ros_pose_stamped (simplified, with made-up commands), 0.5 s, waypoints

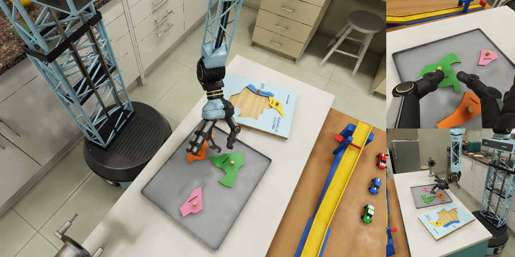R 693 -130 901, 49 -58 -65, -67 -72 14, 25, tips 0 -25 175, 30 125 157, 0 23 178, -30 124 157. Camera 779 -567 1698, -23 48 -85, 90 44 0
pose: {position: {x: 0.6928, y: -0.1300, z: 0.9005}, orientation: {x: 0.855, y: -0.305, z: 0.362, w: 0.212}}
gripper: {position: 0.0246}
thumb: {thumb_x: 0.0000, thumb_y: -0.0251, thumb_z: 0.1755}
index: {index_x: 0.0303, index_y: 0.1248, index_z: 0.1567}
middle: {middle_x: 0.0000, middle_y: 0.0228, middle_z: 0.1780}
ring: {ring_x: -0.0303, ring_y: 0.1243, ring_z: 0.1573}

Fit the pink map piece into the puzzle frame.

pose: {position: {x: 0.6805, y: -0.3245, z: 0.8843}, orientation: {x: 0.842, y: -0.309, z: 0.381, w: 0.225}}
gripper: {position: 0.0248}
thumb: {thumb_x: 0.0000, thumb_y: -0.0254, thumb_z: 0.1754}
index: {index_x: 0.0303, index_y: 0.1249, index_z: 0.1567}
middle: {middle_x: 0.0000, middle_y: 0.0229, middle_z: 0.1779}
ring: {ring_x: -0.0303, ring_y: 0.1240, ring_z: 0.1578}
